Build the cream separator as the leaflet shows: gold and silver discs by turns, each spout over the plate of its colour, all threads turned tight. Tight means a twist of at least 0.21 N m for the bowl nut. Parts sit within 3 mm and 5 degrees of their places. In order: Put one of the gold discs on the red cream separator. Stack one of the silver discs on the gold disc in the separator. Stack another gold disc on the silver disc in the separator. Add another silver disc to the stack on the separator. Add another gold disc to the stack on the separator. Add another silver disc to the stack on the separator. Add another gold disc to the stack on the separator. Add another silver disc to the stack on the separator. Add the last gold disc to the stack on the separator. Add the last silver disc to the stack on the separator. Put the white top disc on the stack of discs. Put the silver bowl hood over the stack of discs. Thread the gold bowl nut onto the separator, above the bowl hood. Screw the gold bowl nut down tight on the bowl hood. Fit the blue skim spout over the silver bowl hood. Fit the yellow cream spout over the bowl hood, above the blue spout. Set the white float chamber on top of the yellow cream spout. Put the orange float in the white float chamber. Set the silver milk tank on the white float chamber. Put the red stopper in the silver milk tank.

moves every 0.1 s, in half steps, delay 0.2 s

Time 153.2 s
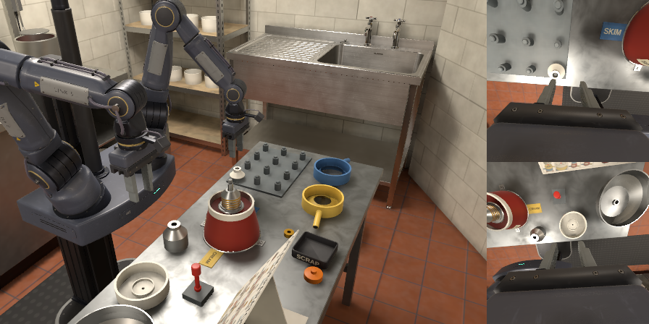C529 R438632448500600500454500411040e360558464 L490678578500600500454500411046e440557584

L498546518
L497526505
hold
hold
hold
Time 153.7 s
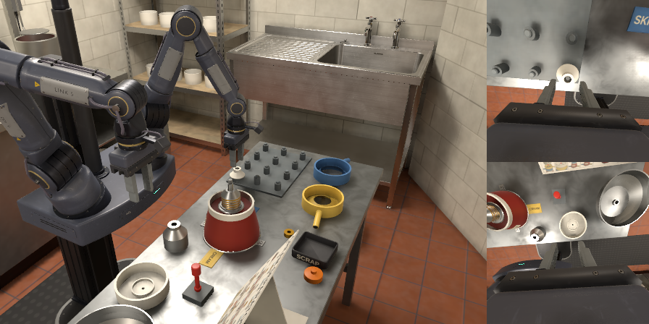C529 R438632448500600500454500411040e360558464 L490689584500600500454500411046e451561582

hold
hold
hold
L498498499
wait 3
L498518503
L498536503
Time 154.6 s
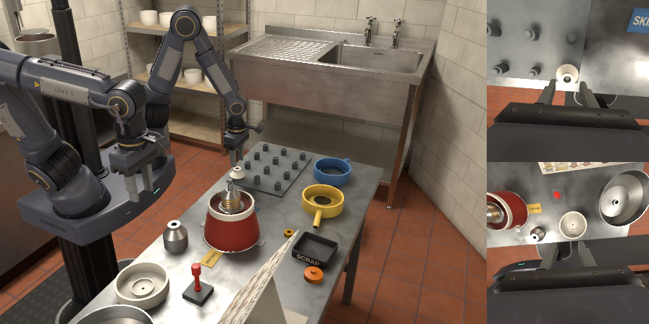C529 R438632448500600500454500411040e360558464 L491689583500600500454500411046e450561582

L499542502
L497538501
L497524501
hold
hold
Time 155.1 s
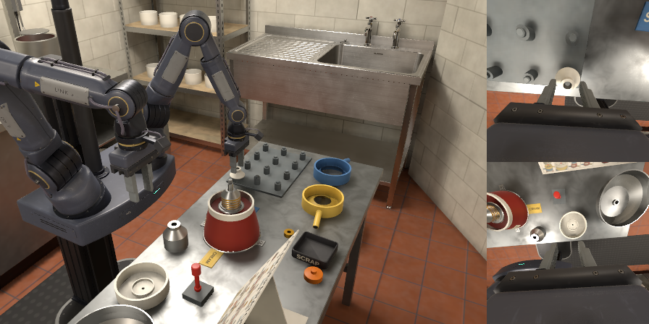C529 R438632448500600500454500411040e360558464 L490697584500600500454500411046e459566581

L497500501498500499478
hold
L499500502500500500500
hold
hold
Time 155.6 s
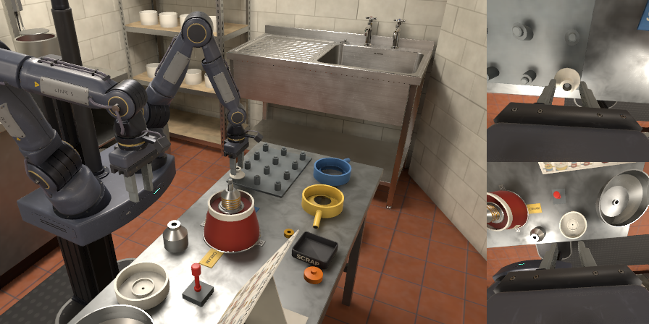C529 R438632448500600500454500411040e360558464 L490697584500600500454500411041e459566581

hold
L496502502500500500495
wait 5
L499502502
hold
hold
L497484501
L498462496
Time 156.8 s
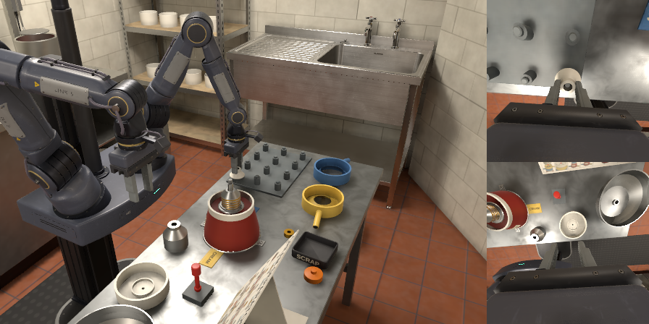C529 R438632448500600500454500411040e360558464 L490697584500600500454500411028e459566581

L497432472
L496414445e434468472
L495412422499500502500e435472471
L494418409496500502500
L495422397496500502500
